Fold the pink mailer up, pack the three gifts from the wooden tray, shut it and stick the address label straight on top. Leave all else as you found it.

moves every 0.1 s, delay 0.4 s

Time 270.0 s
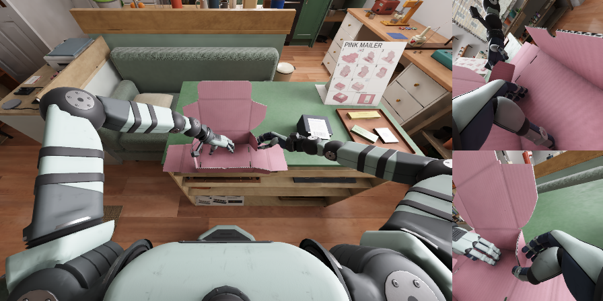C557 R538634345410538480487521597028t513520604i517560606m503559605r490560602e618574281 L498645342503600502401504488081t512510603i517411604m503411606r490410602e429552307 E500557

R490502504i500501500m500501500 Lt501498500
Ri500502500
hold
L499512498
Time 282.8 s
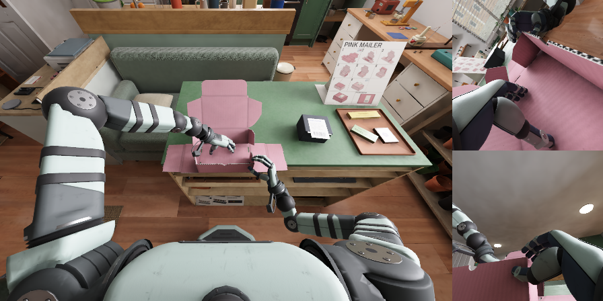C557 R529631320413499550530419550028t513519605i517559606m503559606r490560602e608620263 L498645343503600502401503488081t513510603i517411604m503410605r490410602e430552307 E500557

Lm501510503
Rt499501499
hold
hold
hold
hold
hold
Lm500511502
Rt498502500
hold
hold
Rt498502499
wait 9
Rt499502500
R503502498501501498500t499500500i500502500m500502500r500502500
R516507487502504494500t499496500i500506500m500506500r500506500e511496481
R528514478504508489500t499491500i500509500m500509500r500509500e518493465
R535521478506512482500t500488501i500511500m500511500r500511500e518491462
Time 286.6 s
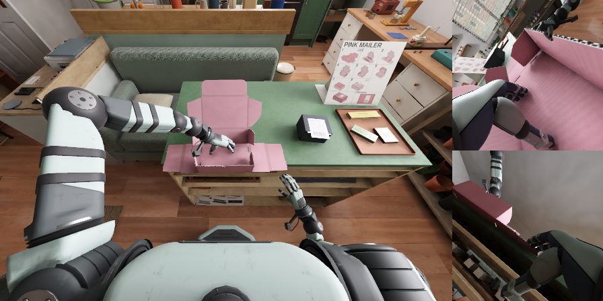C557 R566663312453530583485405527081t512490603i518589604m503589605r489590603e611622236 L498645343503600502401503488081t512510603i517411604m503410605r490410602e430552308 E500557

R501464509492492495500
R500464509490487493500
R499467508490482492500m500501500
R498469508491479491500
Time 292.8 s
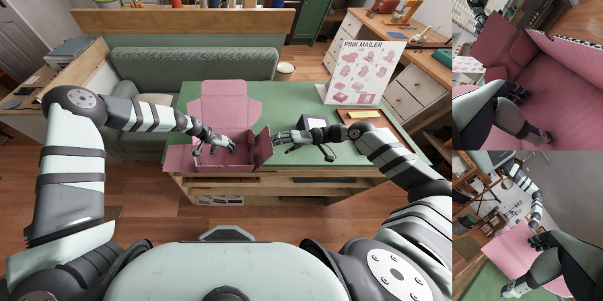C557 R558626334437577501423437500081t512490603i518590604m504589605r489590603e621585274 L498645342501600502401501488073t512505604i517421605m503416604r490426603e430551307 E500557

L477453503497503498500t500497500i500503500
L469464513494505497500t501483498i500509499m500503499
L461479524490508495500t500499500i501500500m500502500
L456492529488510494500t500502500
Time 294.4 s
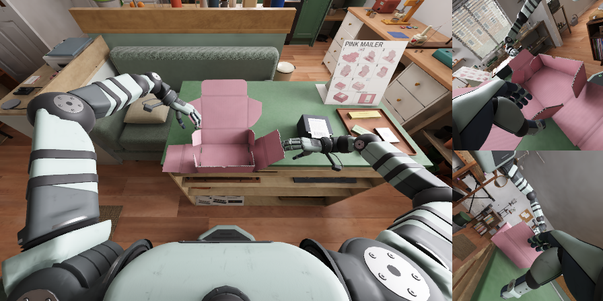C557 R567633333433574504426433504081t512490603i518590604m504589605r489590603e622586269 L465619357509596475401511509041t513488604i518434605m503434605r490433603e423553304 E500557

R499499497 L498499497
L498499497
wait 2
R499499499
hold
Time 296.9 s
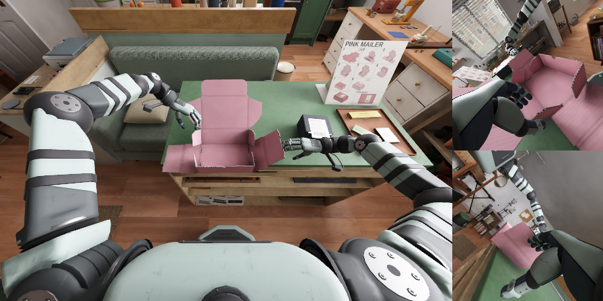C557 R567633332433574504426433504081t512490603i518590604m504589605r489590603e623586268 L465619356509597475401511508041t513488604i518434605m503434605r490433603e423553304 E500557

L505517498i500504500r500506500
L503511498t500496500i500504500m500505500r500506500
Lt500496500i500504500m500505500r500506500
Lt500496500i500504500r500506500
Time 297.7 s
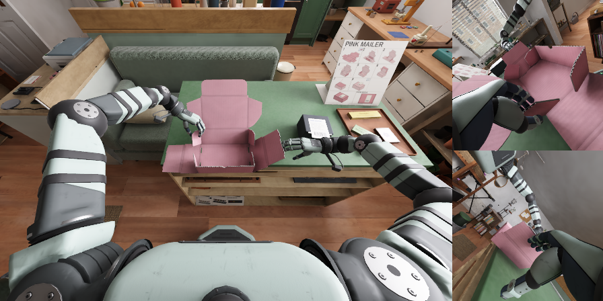C557 R567633332433574504426433504081t512490603i518590604m504589605r489590603e623586268 L469631356509597475401511508022t513479604i518443605m503445605r490446603e425559306 E500557

L499499498501501500500i500504500m500505500r500499500
L500499493508501500500t500501500i500504500m500505500r500499499
L501499488515501499500i500504500m500505500
L501499485519501499500i500505500
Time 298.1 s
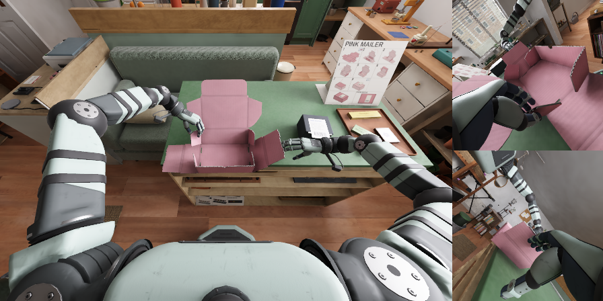C557 R567633332433574504426433504081t512490603i518590604m504589605r489590603e623586268 L469631356509597475401511508013t513475605i518448605m503450605r490452602e425559306 E500557

L501500485519502499500i500505500e482479485
L502500486519502499500t500498500
L502501486519502499500t501486496i499505497m501504498r500501500
L502503486519502500500t503474490i498511494m501507496r500503499
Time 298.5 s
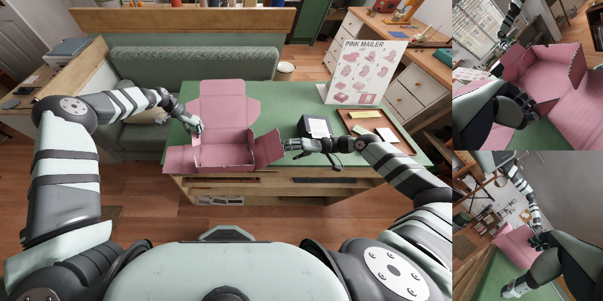C557 R567633332433574504426433504081t512490603i518590604m504589605r489590603e623586268 L470631354509599486401511511007t513474605i518452605m503456605r490452602e422554303 E500557

L502504486519502500500t504468485i498515492m501510495r500504499
L502505486519502500500t503472486i499515492m501510495
L501506487520502500500t503474487r500502499
L501507488519502500500i499516491m501511494r500502499
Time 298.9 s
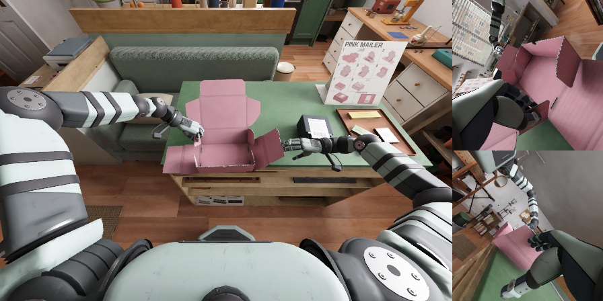C557 R567633332433574504426433504081t512490603i518590604m504589605r489590603e623586269 L471632349510599513402508516002t513473604i518458605m503459605r490452602e415546297 E500557

L501508489518502500500
L500508493511501500500
L499507497504500500500
L499505500
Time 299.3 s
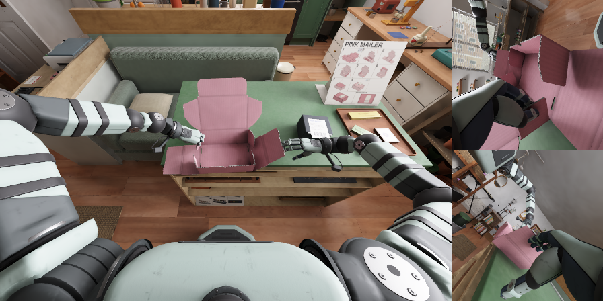C557 R567633332433574504426433504081t512490603i518590604m504589605r489590603e622586269 L472634345511591540402503520000t513468603i518458604m502459605r490456601e410542293 E500557

hold
hold
hold
hold
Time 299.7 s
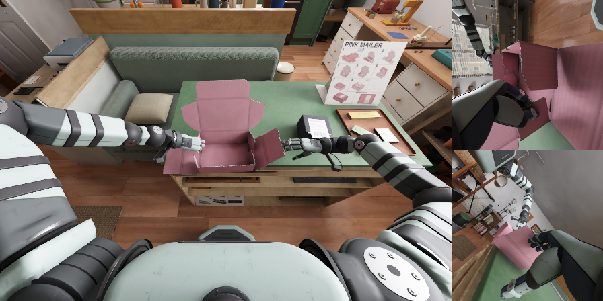C557 R567633333433574504426433504081t512490603i518590604m504589605r489590603e623587269 L472636343512583554402499522000t513468603i517458604m503460605r490458600e408543292 E500557

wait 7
Lt501475487i499516492m501511493
hold
hold
hold
hold
hold
hold
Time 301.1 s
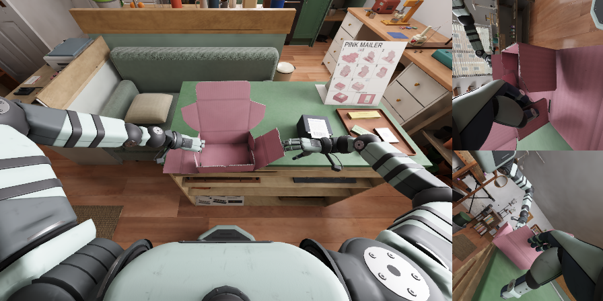C557 R567633333433574504426433504081t512490603i518590604m504589605r489590603e622587269 L472636343512583555402499522000t513468603i517458604m504460605r490458600e408543292 E500557

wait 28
L499504499503500500500t500475488
L499506498507500500500
L499507497508500500500
L499507496508500501500
L499507496509500501500
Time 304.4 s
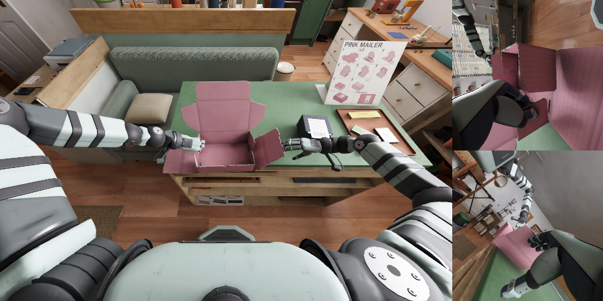C557 R567633333433574504426433504081t512490603i518590604m504589605r489590603e622587269 L472636343512583555402499522000t513468603i517458604m504460605r490458600e408543292 E500557

L499507496509500500500
L499507497509500500500
L499507497508500500500
L499505498
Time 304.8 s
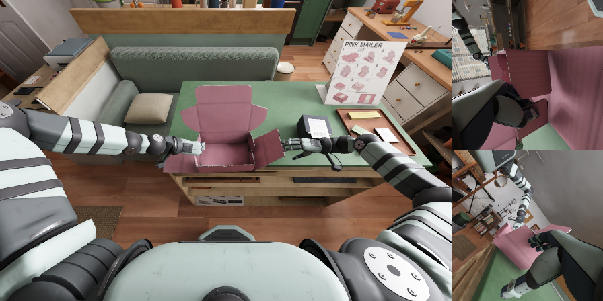C557 R567633333433574504426433504081t512490603i518590604m504589605r489590603e623587269 L473638342511575565402496522000t513468604i517458604m504460605r490458600e406546292 E500557

hold
L499503500500500500500
hold
hold
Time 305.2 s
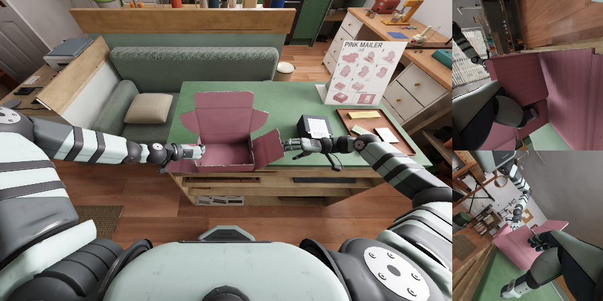C557 R567633333433574504426433504081t512490603i518590604m504589605r489590603e623587269 L473640341511567574402493521000t513468604i517458604m504460605r490458600e404550292 E500557

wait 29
R486492495500506501500t500505502i500495502m500499500r500499500
R473483493500510502500t500510502i500490502m500496500r500495500
R468476498500503499500t500513501i500487501m500492500r500492499
R468476507501493496500t500513500i500488500m500490500r500490499
R468480512500487494500t500510500i500490500m500489500r500490500
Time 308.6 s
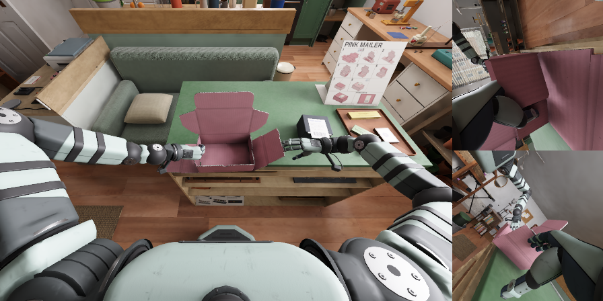C557 R567633333433574504426433505081t512490603i518590604m504589605r489590603e622587269 L473640341511567574402493521000t513468604i517458604m504460605r490458600e404550292 E500557

R470485512499487494500t500505500i500495500m500489500r500490500 L499503500
R472489508500492496500t500505500i500495500m500489500r500489500
R473493503500497498500t500504500i500496500m500495500r500495500
R474495501500499499500t500501500i500499500m499500500r500496500
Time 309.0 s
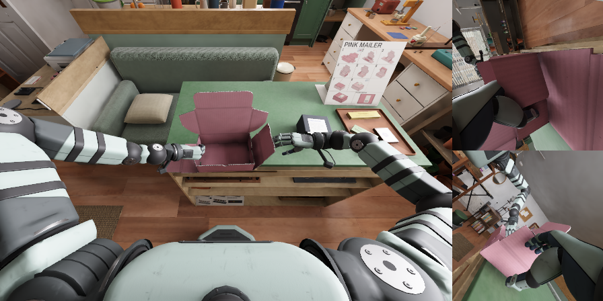C557 R554624334435576505424435504061t513504605i518575605m504580605r490581602e623587267 L473640341511566574402493521000t513468604i517458604m504460605r490458600e404550292 E500557

R474496501t501509499i500495499m500499499r500498500
R474499502t501519497i500490499m500495499e491509510
R475502501t502526495i499486498m500492499e490512509
R478509500t499495501i500503501m500500501e491511508
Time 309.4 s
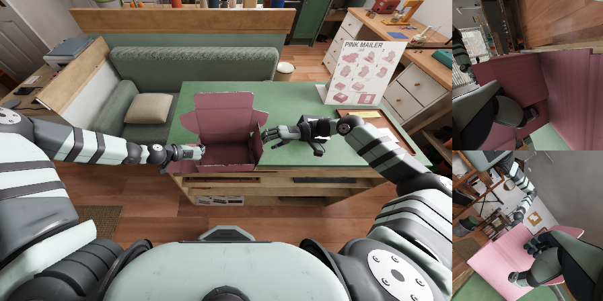C557 R543620336439579497421438497047t512509605i518569606m504569605r490570602e618586278 L473640341511567574402493521000t513468604i517458604m504460605r490458600e404550292 E500557

R481515499500500499500t499486502i500507501
R484518498500500495500m500506501
R486515499501500490500i500506500m500504501
R488511499501500484500i500505500m500504501
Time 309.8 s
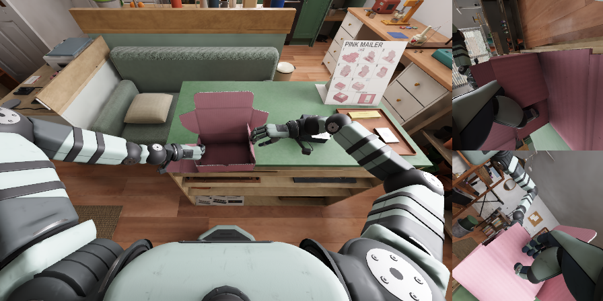C557 R533620337439579497421438497020t514529602i517558604m504563604r490567602e614589282 L473639341511567574402493521000t513468604i517458604m504460605r490458600e404550292 E500557

R490508499501500481500i500502500
R491506498501500479500
R492506498501500479500i500499500
R494507499501500479500t501506500i500498500m500499500r500497500e483488519
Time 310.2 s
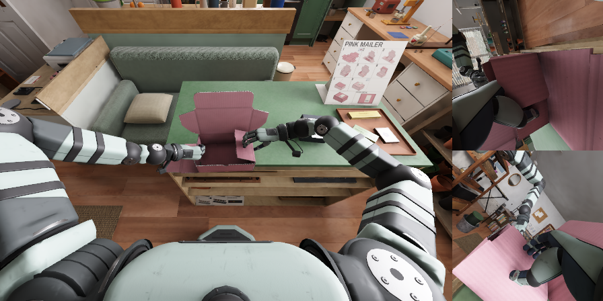C557 R527627337446584498416446496044t512511605i518567605m504567605r490568602e611590285 L473639341511567574402493521000t513468604i517458604m504460605r490458600e404550291 E500557

R495509499501500479500t501510499i500496499m500497499r500495500
R495512499500500480500t501511499i500496500
R496515499500500480500t501512499m500497499
R496521499500500484500t501512499i500497500m500497500
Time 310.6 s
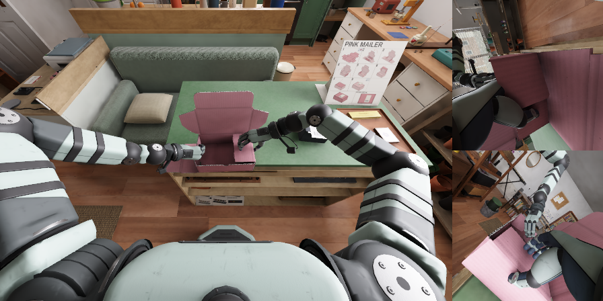C557 R525629337472596499404472496049t512508605i518569605m504570606r490568602e607584291 L473639341511567574402493521000t513468604i517458604m504460605r490458600e404550292 E500557

R497523499501500489500t501512499
R498517499m500499500
R498508499500500498500t500508499i500501500m500501500
Rt500506500i500502500
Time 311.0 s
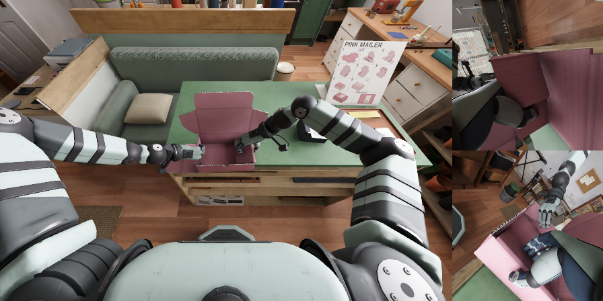C557 R525634337500600500400500496043t513510604i518565605m504567605r490563602e600579299 L472640341511567574402493521000t513468604i517458604m504460605r490458600e404550292 E500557

Rt500504500i500503500m500502500
Rt500504500
Rt500504500i500502500
R500501499t501509499i500498500m500499500
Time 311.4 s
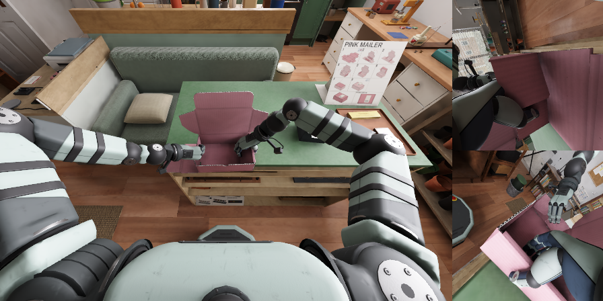C557 R525639337507600501400507496042t512510604i518564605m504566605r490563602e596579301 L472640341511567574402493521000t513468604i517458604m504460605r490458600e404550292 E500557

R501500499500500502500t501521497i500492499m500496499r500498500
R503499499499500503500t502524496i500490499m500495499r500497500
R503498500499500503500t502525495i500489498m500494499
R503498500500500503500t502523495i500489499m500494500r500497499
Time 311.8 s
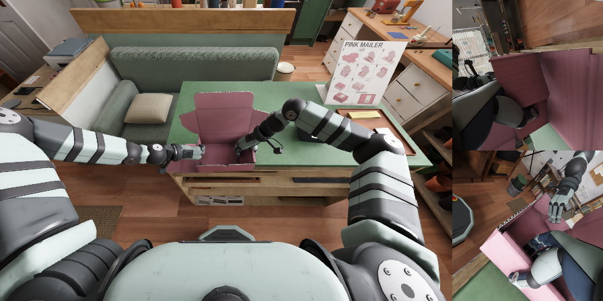C557 R525640337507600501400507496046t512508604i518567605m504567605r490563602e596579301 L473640341511567574402493521000t513468604i517458604m504460605r490458600e404550292 E500557

R502497499500500504500t501521495i500488498m500494500r500497499
R503497499500500505500t501518495i499487497m500494499r500497500
R503497500500500506500t501518494i499486496m500493499r500498500
R504498500500500506500t501519493i499485495m500493498r500498500
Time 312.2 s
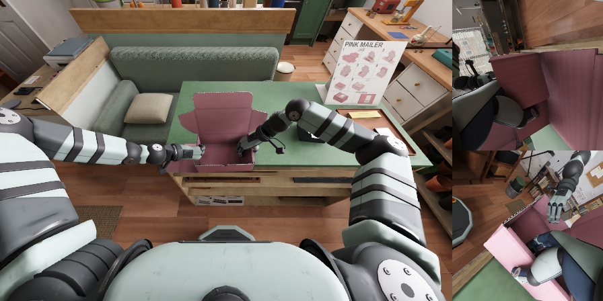C557 R526639336504600500400504496029t513520603i518561604m504562604r490561602e597579300 L472640341511567574402493521000t513468604i517458605m504460604r490458600e404550291 E500557

R505498500500500506500t501520493i500483495m500492498r500497500
R506498500500500507500t501520492i500482494
R506499500500500507500t502521492i500481494m500490498r500497499
R506499499500500507500t502521491i499481493m500490497r500496499e506510494
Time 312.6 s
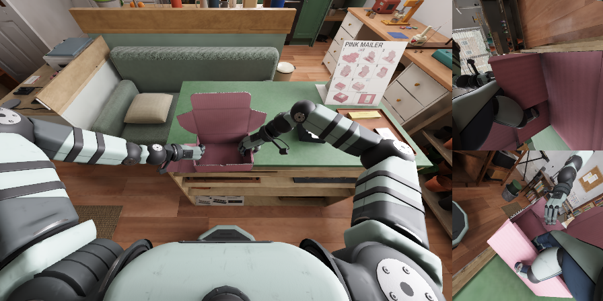C557 R527639336498600500400498496018t513527603i517557604m504557604r490558602e601580298 L473640341511566574402493521000t513468604i517458605m504460604r490458600e404550291 E500557

R504499499499500506500i499482493e504509494
R502499499499500506500e503506496
R501498500500500504500t501517493i499483494m501493498r500498500
R501498499500500503500
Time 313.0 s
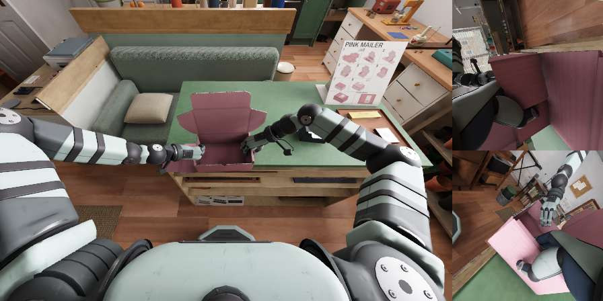C557 R529638337489599500401489496009t513532602i518553604m503554604r490555601e604582295 L473640341511566574402493520000t513468604i517458605m504460604r490458600e404550291 E500557

R501498499500500502500t501518492i499482492m501492497
R500499499500500502500t502519491i500481491m500490496r500498500
hold
hold
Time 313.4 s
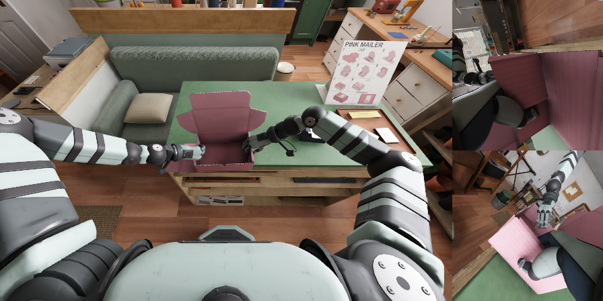C557 R530638337482598499402482496004t513535601i517551604m503551604r490553601e606585292 L473640341511566574402493520000t513468604i517458605m504460604r490458600e404550291 E500557

Rt501520491i496483492r500497499
hold
hold
Rt498523489i491484492m501493497
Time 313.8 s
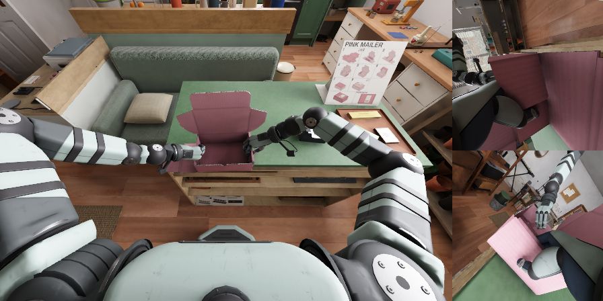C557 R530638337480598499402480496003t514534602i523549604m503550604r490552601e607585292 L473640340511566574402493520000t513468604i517458605m504460604r490458600e404550291 E500557

R501499498500499498500t498514494i492489495m500496498r500499500
R500500498500499493500t500502499i499498499m500499499r501500500
R498501497501499488500t501499500i501500500m499500500r500501500
R497502497501500486500t501499500i503500500
R497501497501500488500t500499500i501500500m500501500r500502500
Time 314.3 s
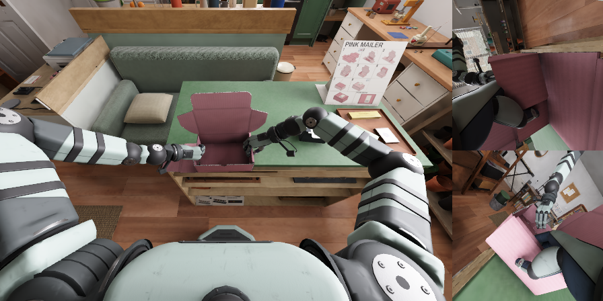C557 R530638337480598499402480496004t516532603i525548604m503549604r489550601e607585292 L473640340511566574402493521000t513468604i517458605m504460604r490458600e404550291 E500557

R498500498500500493500i502501500r500502500
Rt498494500i499505500m500506500r500506501
R500500499t497489501i495511500m500509501r500509501
R500495499t497485501i494513501m500512501r500510501
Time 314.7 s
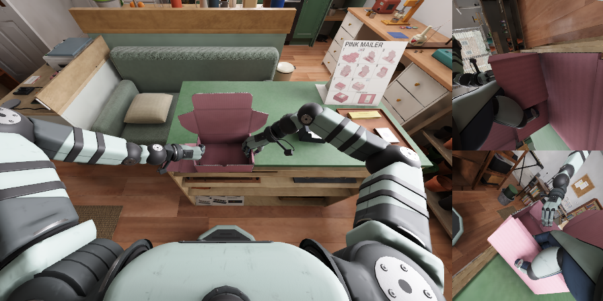C557 R530638336494600500400494495007t516530603i525550605m503550604r490551601e604582295 L473640340511566574402493521000t513468604i517458605m504460605r490458600e404550291 E500557

R500483499t498489501i496509501r500508500
R500472499t499494500i497504500r500504500
R500468498i498501500 L499502499500500500500
R504471499500500498500i498500500
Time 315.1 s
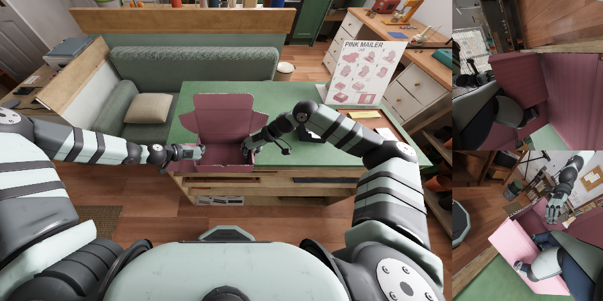C557 R529639336500600500400500496017t515525603i524555605m503555604r490556602e602580297 L473640340511566574402493521000t513468604i517458605m504460605r490458600e404550291 E500557

R512478499500500496500
R515486499500500495500
R510494498
R503498499
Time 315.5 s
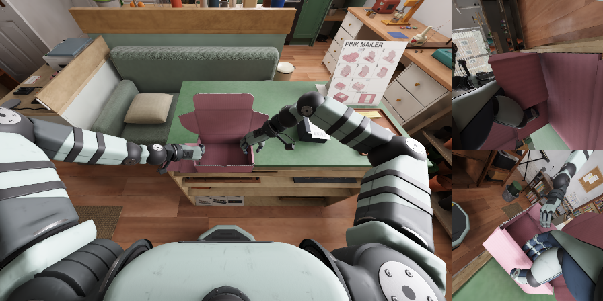C557 R529629335500600500400500495036t513515604i519563605m503563605r490564602e602576297 L473640340511566574402493520000t513468604i517458605m504460605r490458600e404550291 E500557

hold
hold
hold
Lt500476488
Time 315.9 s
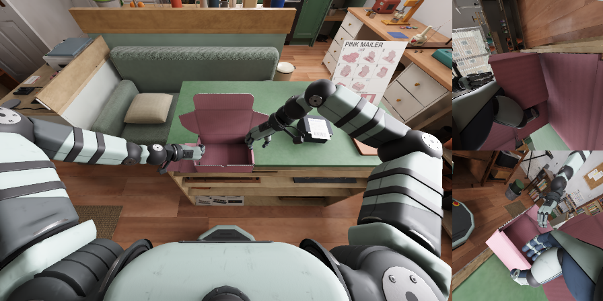C557 R534623335505600500400505495036t513515604i518563605m503563605r490564602e603570296 L473640340510566574402493520000t513468604i517458604m504460605r490458600e404550291 E500557

R500500499
R500500500
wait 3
R499505498500502500500
R498510498500503500500
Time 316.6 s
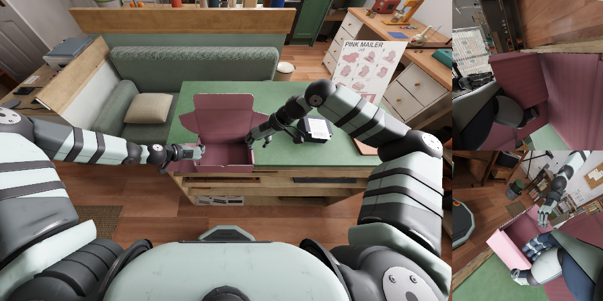C557 R534623336505600500400505495036t513515604i518563606m503563605r490564602e603570296 L473640340510566574402493520000t513469604i517458604m504460605r490458600e404550291 E500557

R499511498
R500509499500501500500
R500508500
R500509499
R501511499
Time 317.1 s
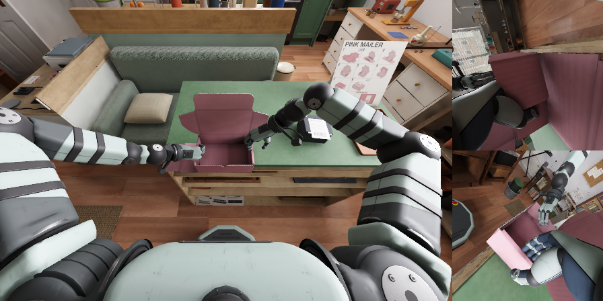C557 R534626335505600500400505498036t513515604i518563606m503563605r490564602e603572296 L473640340510566574402493520000t513469604i517458604m504460605r490458600e404550291 E500557

R501511499i499500500m500502502
R501506500
Rm501499500
Ri500498499
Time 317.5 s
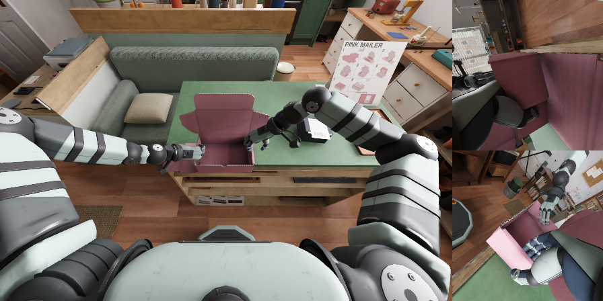C557 R533628336504600500400504498037t513515604i518565606m503564605r490564602e604573296 L473640341510566574402493520000t513469604i517458604m504460605r490458600e404550292 E500557

hold
Rm500498499
hold
Ri500497500
hold
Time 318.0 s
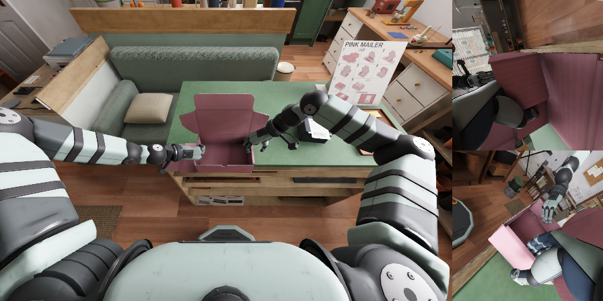C557 R533631336505600500400505498038t513514604i517565605m504565606r490564602e604574296 L473640340510566574402493520000t513469604i517458604m504460605r490458600e404550291 E500557

R501498499m500498499
R501490498
R501482498i500497500m499497499
R504484499i500497500m499497500
R506492499
R505500499i500497500
R503505499
R501507499
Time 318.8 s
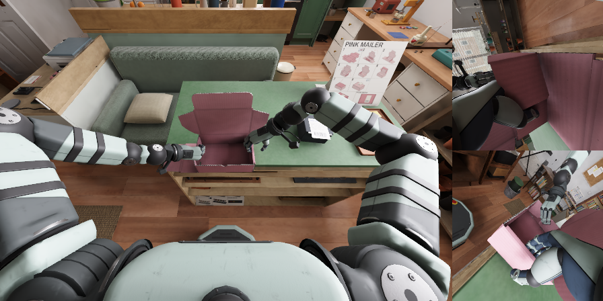C557 R534627335505600500400505498037t513514604i518564605m504564605r490564602e604572296 L473640340510566574402493520000t513469604i517458604m504460605r490458600e404550291 E500557

R501507499m501498500
R500507499
R500507499 Lt502475488i499513492
R499505499i500499500
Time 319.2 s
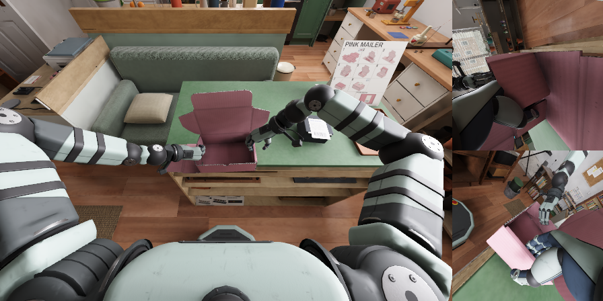C557 R535627335505600500400505498037t513514604i517564605m503564605r490564602e604572295 L473640340511566574402493521000t512469604i517459604m504460605r490458600e404550291 E500557

Rm500501500
Ri500501500m500502500
R500499499i500502500
hold
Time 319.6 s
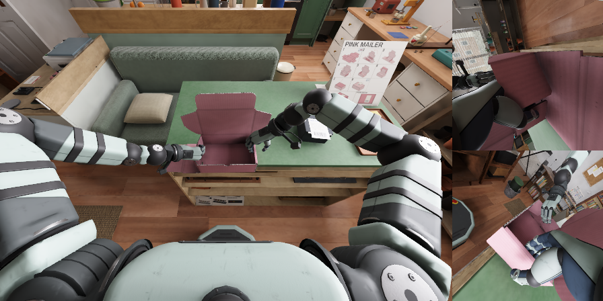C557 R535630335505600500400505498035t513514604i517562605m504562605r490564602e604573295 L473640340511566574402493520000t512469604i517460604m504460605r490458600e404550291 E500557

hold
hold
R499492499
R499485499
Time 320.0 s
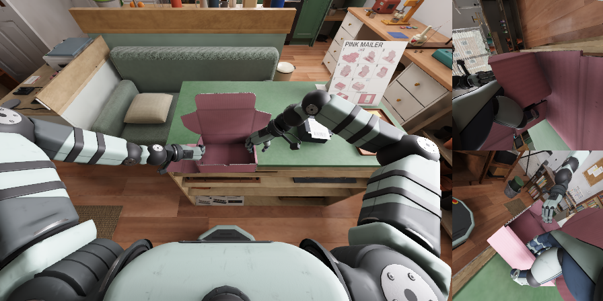C557 R535630335505600500400505498036t513514604i518562605m504564605r490564602e604573295 L473640340511566574402493520000t512469604i517459603m504460605r490458600e404550291 E500557

R499482499
R500484499
R504489499
R507495499
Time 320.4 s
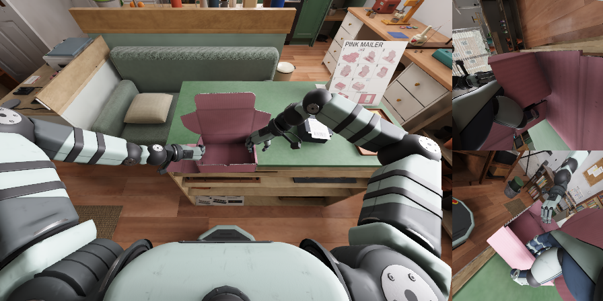C557 R535628335505600500400505498037t513514604i518564605m504564605r490564602e604573295 L473640340511566574402493521000t512469604i517459603m504460605r490458600e404550291 E500557

R506499499
hold
hold
hold
